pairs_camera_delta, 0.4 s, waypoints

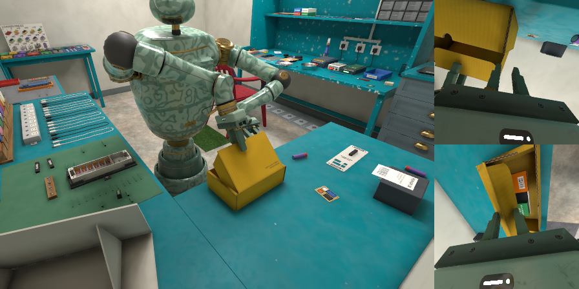R 75 9 789, 32 92 21, -51 -2 86, 29. L 158 -19 924, 42 58 -70, 91 -24 35, 24. Base. Camera 578, -1 -85 -53

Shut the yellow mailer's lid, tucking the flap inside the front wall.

R: position x=-10 y=+17 z=+23 rotation rx=-11.3 ry=+4.5 rz=-6.2 grip=-2 | L: position x=+39 y=-33 z=+9 rotation rx=+17.1 ry=+10.7 rz=+13.2 | base forward=-1 left=+0 turn_left=+0.0
